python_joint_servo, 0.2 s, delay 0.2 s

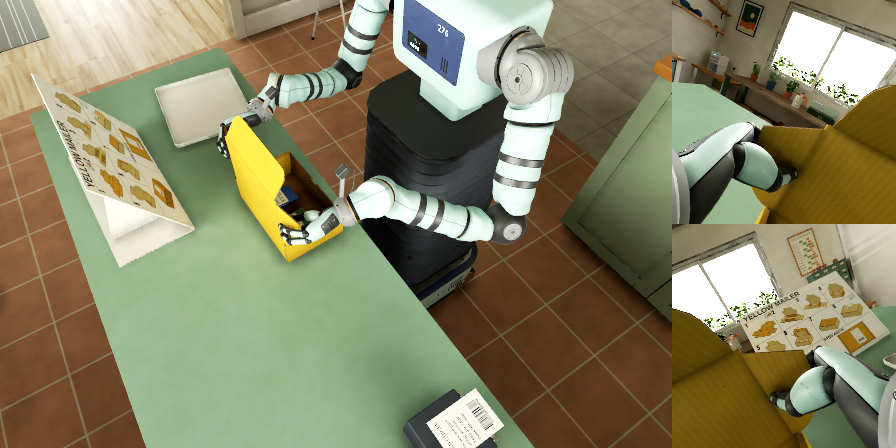R joints 13 10 -9 113 19 -51 99, 547 -135 975, 59 74 -32, 78 -63 -2, 0, tips 13 33 103, 18 44 105, 4 47 105. L joints 21 28 -27 112 9 -51 131, 549 112 975, 57 -76 -32, -80 -60 2, 0, tips 13 -34 103, 17 -45 104, 3 -47 105. Torso joints 285. Base. Camera 763 625 1775, -31 -47 -83, -82 57 -1
right.servo_j([0.224, 0.168, -0.159, 1.969, 0.332, -0.891, 1.724])
right.gripper.move(0.000)
right.move_thumb(0.013, 0.033, 0.103)
right.move_index(0.018, 0.044, 0.105)
right.move_middle(0.004, 0.047, 0.105)
left.servo_j([0.359, 0.487, -0.465, 1.955, 0.152, -0.898, 2.278])
left.gripper.move(0.000)
left.move_thumb(0.013, -0.034, 0.103)
left.move_index(0.017, -0.045, 0.104)
left.move_middle(0.003, -0.047, 0.105)
torso.move(0.285)
base.move(0.000, 0.000, 0.000)

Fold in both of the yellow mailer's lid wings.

right.servo_j([0.185, -0.040, -0.206, 1.982, -0.173, -0.975, 2.003])
right.move_thumb(0.014, 0.041, 0.101)
right.move_index(0.017, 0.040, 0.103)
right.move_middle(0.004, 0.045, 0.104)
left.servo_j([0.292, 0.207, -0.428, 1.963, -0.173, -1.134, 2.403])
left.move_thumb(0.014, -0.041, 0.100)
left.move_index(0.017, -0.041, 0.103)
left.move_middle(0.003, -0.045, 0.104)
